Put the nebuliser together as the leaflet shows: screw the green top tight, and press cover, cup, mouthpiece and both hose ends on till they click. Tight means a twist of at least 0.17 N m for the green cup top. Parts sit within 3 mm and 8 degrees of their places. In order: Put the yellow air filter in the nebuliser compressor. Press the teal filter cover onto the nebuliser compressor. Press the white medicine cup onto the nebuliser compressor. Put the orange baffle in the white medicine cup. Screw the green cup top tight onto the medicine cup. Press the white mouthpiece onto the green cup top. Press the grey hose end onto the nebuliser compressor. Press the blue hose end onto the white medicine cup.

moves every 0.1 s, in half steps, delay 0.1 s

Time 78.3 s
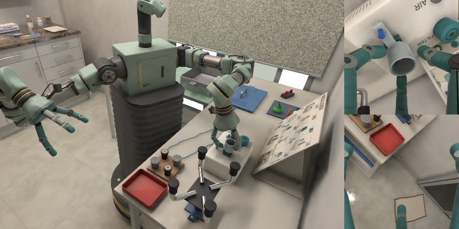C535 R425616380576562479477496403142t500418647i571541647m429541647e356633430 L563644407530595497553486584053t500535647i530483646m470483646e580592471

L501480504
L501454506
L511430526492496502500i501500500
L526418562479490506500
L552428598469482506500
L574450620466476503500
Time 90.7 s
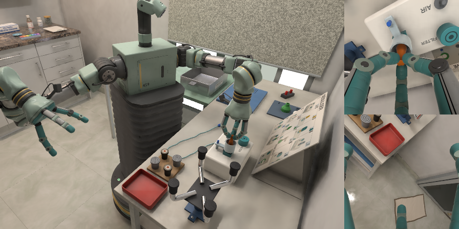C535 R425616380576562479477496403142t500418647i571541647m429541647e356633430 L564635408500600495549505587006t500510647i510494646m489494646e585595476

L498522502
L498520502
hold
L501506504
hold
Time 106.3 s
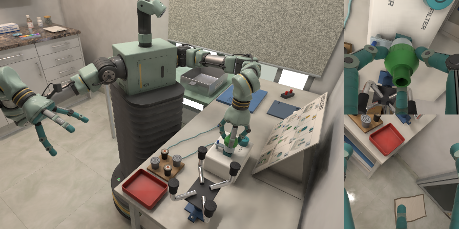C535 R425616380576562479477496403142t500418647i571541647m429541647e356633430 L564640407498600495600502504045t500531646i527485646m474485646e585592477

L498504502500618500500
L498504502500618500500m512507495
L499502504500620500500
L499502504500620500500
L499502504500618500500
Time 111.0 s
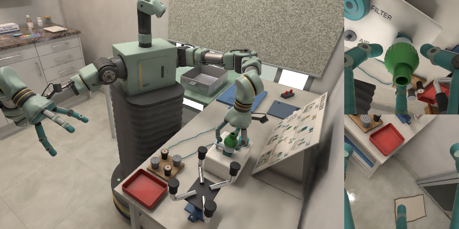C535 R425616380576562479477496403142t500418647i571541647m429541647e356633430 L563641407495600499558502418063t500539647i534480646m466480647e584589476

L501498504500364500500
L500498502500364500500
L500498502498366500500
L501498504498366500500
L501498504498366500500
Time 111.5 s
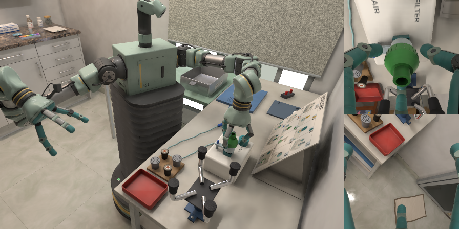C535 R425616380576562479477496403142t500418647i571541647m429541647e356633430 L564641407498600495600502502063t500539647i534480646m466480647e586593477

L501498504500364502500
L501498504500364502500e491526485
L499498504500364500500
L499498504500366500500
L499498504500388500500
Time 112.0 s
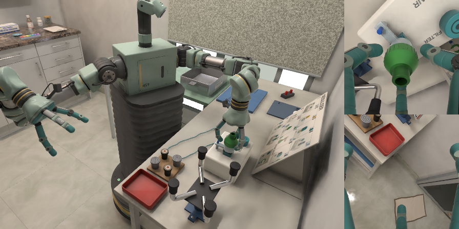C535 R425616380576562479477496403142t500418647i571541647m429541647e356633430 L564641407503600495554502584063t500539647i534480646m466480647e585597475

L501498504500430500500
hold
hold
hold
hold
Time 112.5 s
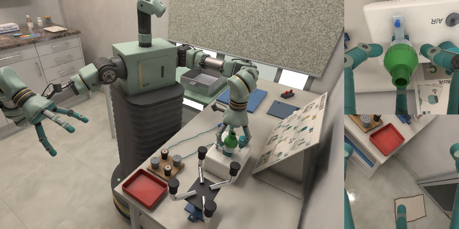C535 R425616380576562479477496403142t500418647i571541647m429541647e356633430 L564641407505600497517502599063t500539647i534480646m466480647e584598474

Lt500496500i497502501m504503500
Lt500495500i496502501m505503500
Lt500495500m505503500
Lt500495500i495503500m505503500
Lt500495500i495503500m505503500
Lt500495500i495503500m505503500
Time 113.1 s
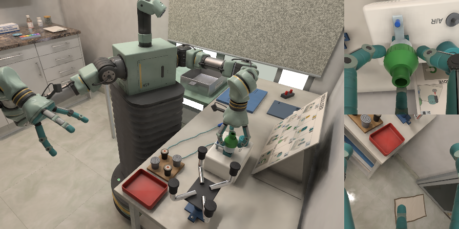C535 R425616380576562479477496403142t500418647i571541647m429541647e356633430 L564641407505600497517502599049t500532647i529483647m472484647e584598474

Lt500499500i499501500m501501500
Lt500496498i493504497m506504497
Lt500491497i488507495m512507495
Lt500488496i485509494m515509494
L501496504498506500500
L501496504498538500500m514508495
L501496504500576500500
L500496502500606500500
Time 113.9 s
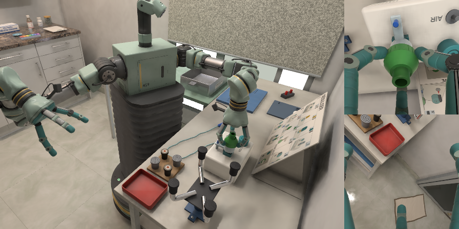C535 R425616380576562479477496403142t500418647i571541647m429541647e356633430 L564641407504600496534503594045t500530646i527484646m474485646e584598475

L500496502500618500500
L500496502500622500500
L498496502500622500500
L498496502498622500500
L498496502498622500500
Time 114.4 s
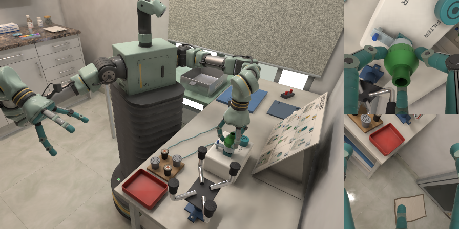C535 R425616380576562479477496403142t500418647i571541647m429541647e356633430 L564641407500600495594502535045t500530646i527484646m474486647e585594477

L498496502498622500500i487509495m515506495
L499498504500622500500
L499496504500624500500
L499496504500624500500
L499498504500624500500e488490490
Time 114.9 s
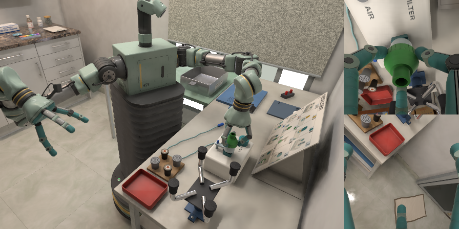C535 R425616380576562479477496403142t500418647i571541647m429541647e356633430 L564641407495600497586502450045t500530646i527485646m474485647e585589477

L499496504500622500500
L497496505500622500500
L499496504500622500500
L499498504500624500500
L499498504500624500500
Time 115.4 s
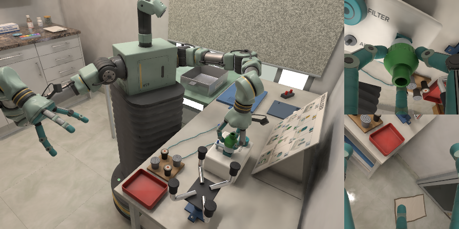C535 R425616380576562479477496403142t500418647i571541647m429541647e356633430 L563641407495600502516503401045t500531646i528485647m475485646e582586475

L499498506500624500500
L499496506500622500500m513507495
L499496506500622500500
L499498504500622500500
L499498506500622500500
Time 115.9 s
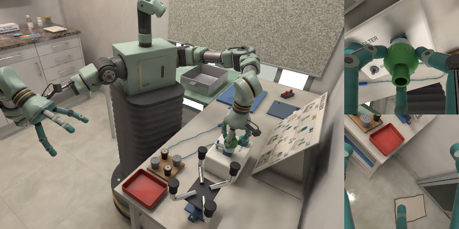C535 R425616380576562479477496403142t500418647i571541647m429541647e356633430 L563641407499600505434503425045t500530646i528485647m475485646e580582474

L501496504500622500500
L501496506500624500500
L501498504500624500500
L501498504500624500500
L501498506500618500500i488513494m515503495
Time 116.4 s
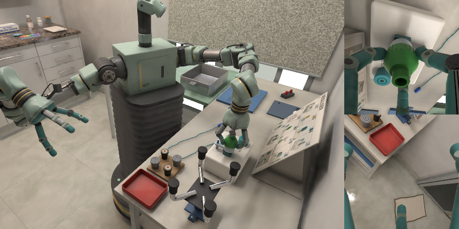C535 R425616380576562479477496403142t500418647i571541647m429541647e356633430 L563641407504600504401503512045t500530646i526480647m472490646e578579474

L501496504500584500500i489515495m517500495
L501496504500548500500i491518494m517497495
Li492520494m517495495
Li493521494
hold
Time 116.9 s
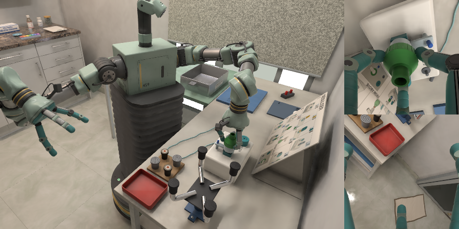C535 R425616380576562479477496403142t500418647i571541647m429541647e356633430 L564641408505600504408503539045t500530646i524479646m474487646e578578475

Lm515498496
Lt500495498i495509498m507500498
Lt500499500i499500500m500501500
Lt500501500i501499500m499500500
Lt500503500i503499500m498499500
Lt500504500i504500500m498498500
Lt500507500i508499500m494495500
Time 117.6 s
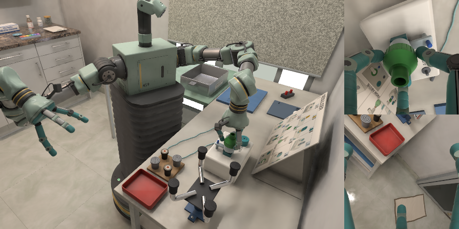C535 R425616380576562479477496403142t500418647i571541647m429541647e356633430 L563641408505600504408503540051t500534646i526476646m471486646e578578474

Li508501500m494494500
Lt500504500i505503500
Lm498497500
Li501502500m500499500
hold
L501496504
L501482504i500501500
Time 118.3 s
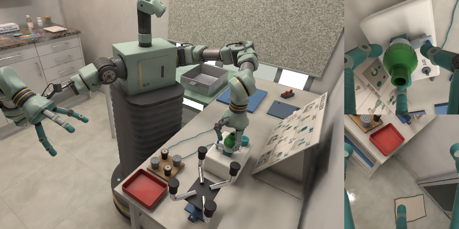C535 R425616380576562479477496403142t500418647i571541647m429541647e356633430 L564641408505600504409503540063t500539647i534479647m466480647e578578474

L501456504
L501430504498498500500e486470501
L502414508
L513418534493486497500
L533436573486468492500
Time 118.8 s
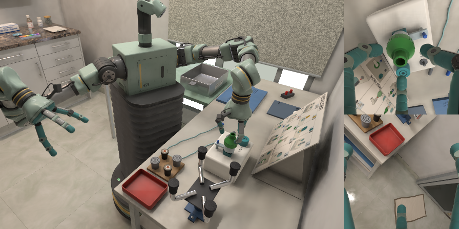C535 R425616380576562479477496403142t500418647i571541647m429541647e356633430 L564629409505600502408504538063t500539647i534480647m466480647e577571477

L558460609479452488500
L580482627477442486500
L593496631477438488500
L598504628480436490500
L600508625480434490500
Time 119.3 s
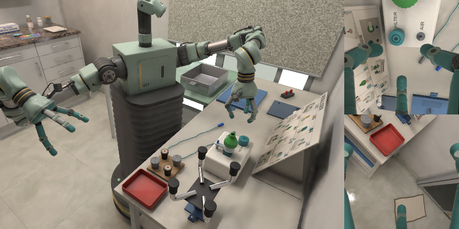C535 R426616380576562479477495403142t500418647i571541647m429541647e356633430 L583625435516598490401516493063t500539646i534480647m466480647e595568504

L599508623480434490500
L602510625480434490500
L602510625480436490500
L604510625480436490500
L604510625481436487500
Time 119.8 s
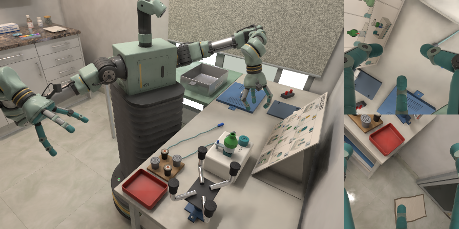C535 R425616380576562479477496403142t500418647i571541647m429541647e356633430 L602627457528595486415518451063t500539647i534480647m466480647e605574534

L603512623482434489500
L603518621484434491500
L602528619486436492500
L602538615491436494500
L603546612495438495500
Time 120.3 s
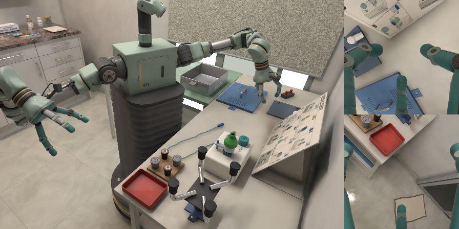C535 R425616380576562479477496403142t500418647i571541647m429541647e356633430 L624631482540591491448514416063t500539646i534480647m466480647e606585558

L605550608498438498500
L609556599498436498500
L616558583498434498500
L628560559500434498500
L638558530499434496500
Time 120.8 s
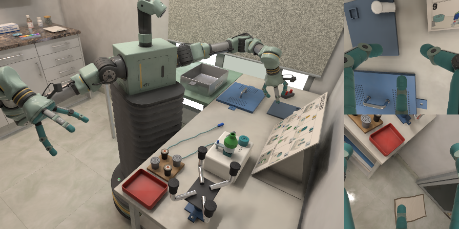C535 R426616380576562479477495403142t500418647i571541647m429541647e356633430 L648643501540591508491513401063t500539646i534480647m466480647e606593565

L637552504499438494500
L628546485499444494500
L614540478499452494500
L590538479499462494500
L562538484499474496500
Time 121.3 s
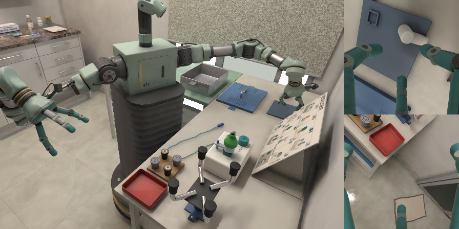C535 R426616380576562479477495403142t500418647i571541647m429541647e356633430 L676655500536590525533512406063t500539647i534480647m466480647e610595543

L535532489499486496500
hold
hold
hold
hold
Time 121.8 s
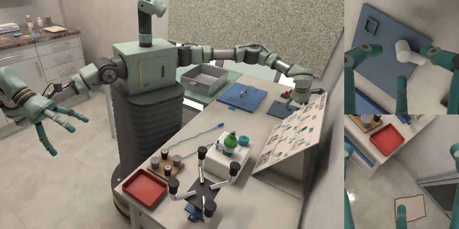C535 R426616380576562479477495403142t500418647i571541647m429541647e356633430 L679658499536590526537512408063t500539647i534480647m466480647e610597536

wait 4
L496496501
hold
hold
hold
L496510503500502498500t500495500i496503500m504502500
L497522507502504498500
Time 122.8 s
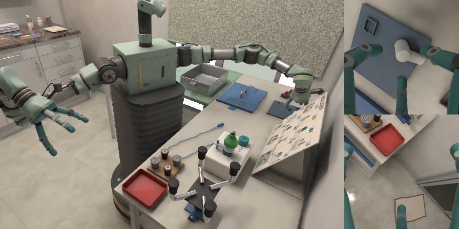C535 R426616380576562479477495403142t500418647i571541647m429541647e356633430 L679658499536590526537512408061t500538647i534481647m466481647e610597536

L498532511503504495500t500495500i496502500m504502500
L502534512t500495500i495502500m504502500
L506534511t500499500i498500500m501501500
L508532511t500496499i494503499m506503499
L508528511t500499500i499501500m502501500
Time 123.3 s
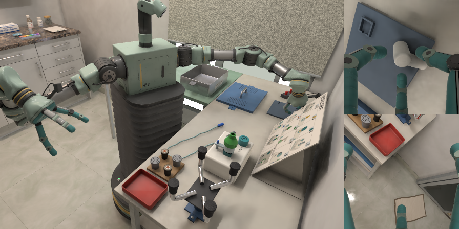C535 R426616380576562479477495403142t500418647i571541647m429541647e356633430 L680666501538589526535512407048t500532646i528484646m472484646e610601537

L506522509t500497499i497502499m503502499
L503514507t500501500i501500500m499500500
Lt500500501m500500501
Lt500501501
hold
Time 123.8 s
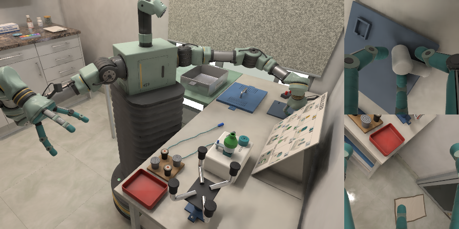C535 R426616380576562479477495403142t500418647i571541647m429541647e356633430 L681669502538589526535512407046t500531647i527485646m473485647e610603537

hold
Lt500496500i497501501m504502500
Lt500495500i497502501m505503500
Lt500495500i496502500m505503500
Lt500495500i495503500m505503500
Lt500495500i495503500m505503500
Lt500495500i495503500m505503500
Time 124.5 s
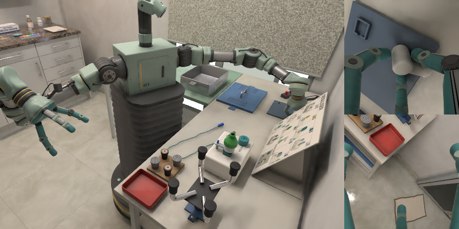C535 R426616380576562479477495403142t500418647i571541647m429541647e356633430 L681669502538589526535512407031t500523647i521488647m480489647e610603537

Lt500495500i495503500m505503500
Lt500499500i495503500m501501500
Lt500492497i490506495m511506495
Lt500484492i480511488m521512487
L498496500i480511488m521512487
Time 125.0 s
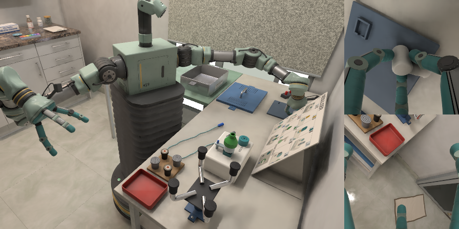C535 R426616380576562479477495403142t500418647i571541647m429541647e356633430 L681669502538589526535512407024t500520647i518490647m483490647e610603537

L498488500i482510489m520511488
L498478500i481511489
L498468502
L498460502t500485492i480511488m521512487
L498450502t500484492
